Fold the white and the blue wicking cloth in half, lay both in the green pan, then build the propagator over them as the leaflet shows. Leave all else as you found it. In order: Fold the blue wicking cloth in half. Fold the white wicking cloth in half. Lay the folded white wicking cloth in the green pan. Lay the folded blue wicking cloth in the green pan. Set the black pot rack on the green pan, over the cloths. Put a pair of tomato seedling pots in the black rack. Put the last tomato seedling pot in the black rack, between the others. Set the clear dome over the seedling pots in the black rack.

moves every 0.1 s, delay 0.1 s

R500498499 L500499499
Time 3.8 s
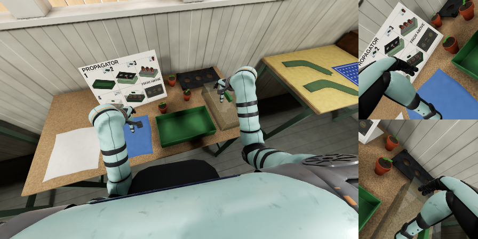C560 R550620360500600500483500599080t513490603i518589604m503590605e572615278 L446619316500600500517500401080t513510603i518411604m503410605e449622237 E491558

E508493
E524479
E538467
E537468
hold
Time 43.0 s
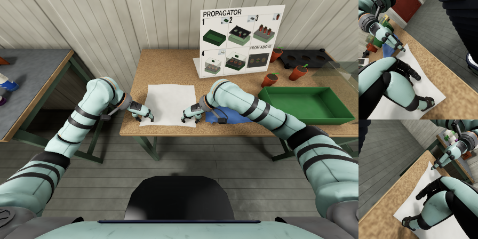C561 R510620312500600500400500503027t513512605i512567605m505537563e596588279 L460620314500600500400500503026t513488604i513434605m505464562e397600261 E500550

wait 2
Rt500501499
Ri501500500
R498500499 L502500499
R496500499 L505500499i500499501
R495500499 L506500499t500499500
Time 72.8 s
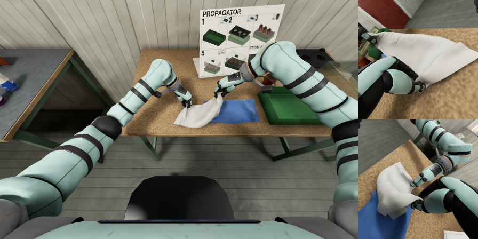C561 R541596330500600500401500514000t513544603i513557605m505538553e612568276 L504619335500600500403500525000t513457603i513444605m506462556e436590289 E500550

R503478492500497500500 L495464489500494500500m500500498
R504475491500496500500 L494458488499494500500m500500498
R504474490500496500500 L494456486499493500500m500500498
R504475488500496500500 L494457484500493500500
R503476485500497500500e504489498 L494456481500494500500e487483507
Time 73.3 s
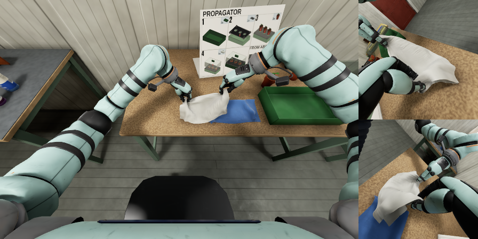C561 R544584326500600501400500508000t513544603i513557605m505538553e615560275 L501599329500600500401500513000t513457603i513444605m506462554e427583293 E500550

R503476483499497500500 L494455479499494500500
R503476481499496500500 L494455476499494500500
R502478480500496500500 L494456474500494500500
R501483483500497500500 L495464477499495499500
R501487487 L497474483499497499500e495485504
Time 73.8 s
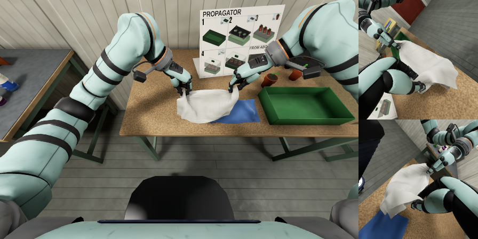C561 R546572316500600501400500501000t513544603i513557605m505538553e619553272 L498574316500600501400500501000t513457603i513444605m505462553e418570297 E500550

R500493493499499500500 L498485491e499493503
Le501498501
hold
R499498499
hold
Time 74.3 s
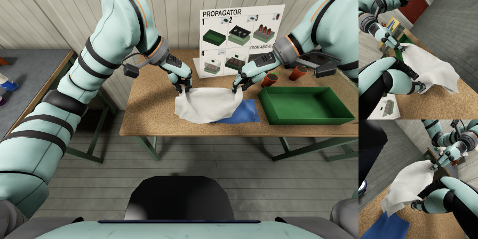C561 R546570315500600500400500500000t513544603i513557605m505538553e619552271 L498570314500600500400500500000t512457603i513444605m505462553e418568297 E500550

hold
hold
L498499499
hold
hold
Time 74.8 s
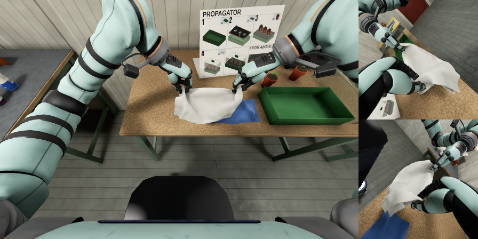C561 R546570315500600500400500500000t513544603i513557605m505538553e619552272 L498571314500600500400500500000t512457603i513444605m505462553e418568297 E500550

hold
hold
hold
hold
hold
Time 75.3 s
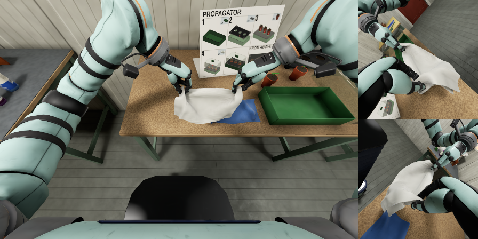C561 R546570315500600500400500500000t513544603i513557605m505538553e619552272 L498571314500600500400500500000t512457603i513444605m505462553e418568297 E500550

hold
hold
R506497490 L506497489
R512495479501499499500 L513495479
R518494470 L519494470500499500500
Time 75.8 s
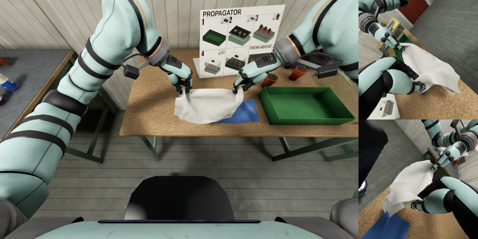C561 R548570312500600500400500500000t513544603i513557605m505538553e623550267 L500570311500600500400500500000t512457603i513444605m505462553e420567298 E500550

R521494466 L522494466e516495505
R518495470 L518494470e516496505
R513496479 L512496479e512497504
R506498490 L505498490e507499502
R500498497
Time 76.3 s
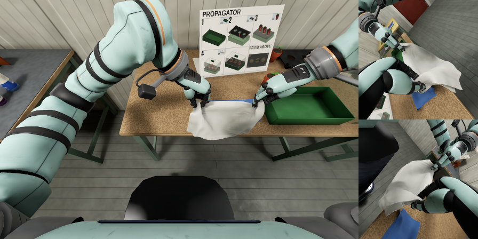C561 R557568298500600501400500499000t513544603i513557605m505538553e629543252 L509568297500600500400500499000t512457603i513444605m505462553e425564301 E500550

L499498499
hold
hold
hold
R500499498
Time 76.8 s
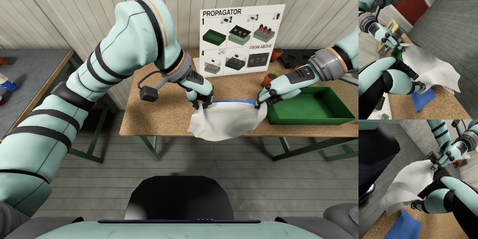C561 R557568298500600500400500499000t513544603i513557605m505538553e629543251 L509568297500600500400500499000t512457603i513444605m505462553e426564301 E500550

hold
hold
hold
L499499499
B500496500
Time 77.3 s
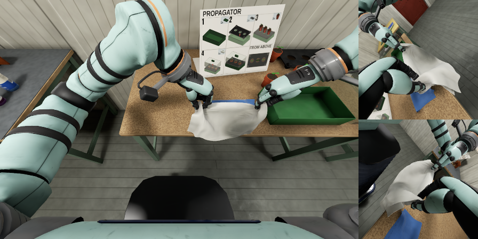C561 R557568298500600500400500499000t513544603i513557605m505538553e629543251 L509568297500600500400500499000t512457603i513444605m505462553e426564301 E500550

B500488500
B501478500
L504499499500500501500 B502469500
B502461500
B502454500
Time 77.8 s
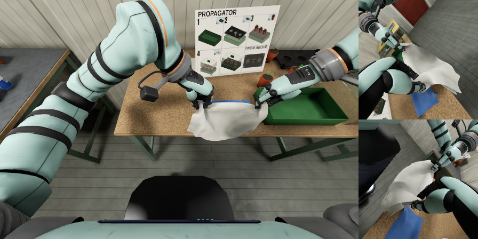C561 R558568298501600500400501499000t513544603i513557605m505538553e633543251 L510568297500600500400500499000t512457603i513444605m505462553e430564301 E500550

B502448500
B502442500
B502437501
B503435501
B503433500
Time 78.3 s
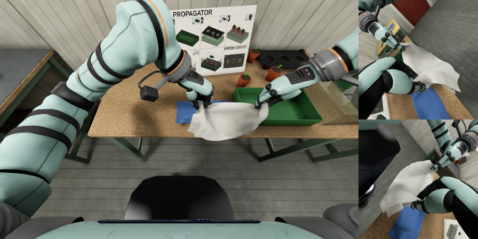C561 R558568298501600500400501499000t513544603i513557605m505538553e634543251 L510568297500600500400500499000t512457603i513444605m505462553e430564301 E500550

B503432500
B503433500
B503435500
R498498498 B502439500
B502444500
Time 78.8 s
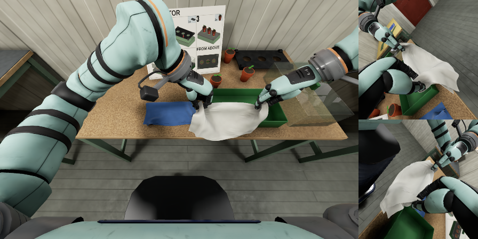C561 R557568298500600500400500499000t513544603i513557605m505538553e632543251 L509568297500600500400500499000t512457603i513444605m505462553e428564301 E500550

B502449500
L497498499 B502456500
B502463500
B501471500
B501481500
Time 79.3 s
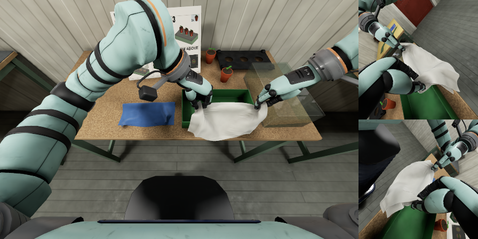C561 R557568298500600500400500499000t513544603i513557605m505538553e628543251 L509568297499600500400499499000t512457603i513444605m505462553e424564300 E500550

B501490500
hold
hold
hold
hold
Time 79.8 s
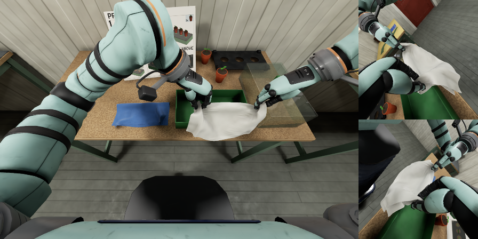C561 R557568298501600500400501499000t513544603i513557605m505538553e630543251 L509568297500600500400500499000t512457603i513444605m505462553e426564301 E500550

hold
hold
hold
hold
hold
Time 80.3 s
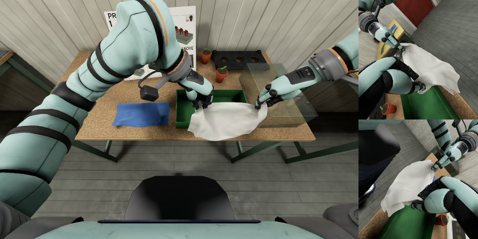C561 R557568298500600500400500499000t513544603i513557605m505538553e629543251 L509568297500600500400500499000t512457603i513444605m505462553e426564301 E500550

hold
hold
hold
hold
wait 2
R501511498500501500500 L501511500500501500500
